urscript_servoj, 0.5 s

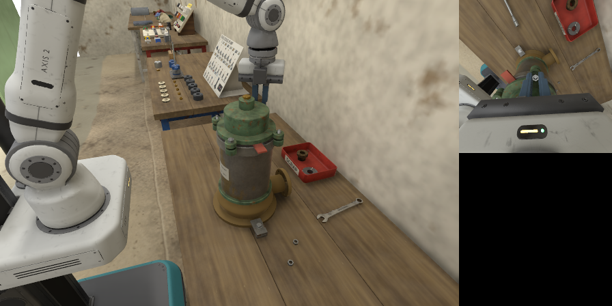R joints -8 19 98 1 63 -55, 570 70 296, 0 1 -100, 89 -46 0, 12. Torso joints 434. Base. Camera 328 -515 582, 21 79 -58, 96 -26 -2
servoj([-0.1311, 0.3285, 1.7056, 0.0110, 1.1009, -0.9671])
rq_move(227)
set_torso([0.434])
set_base([0.000, 0.000, 0.0000])

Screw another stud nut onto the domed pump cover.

servoj([-0.1294, 0.3277, 1.7074, 0.0112, 1.1051, 0.2517])
rq_move(255)
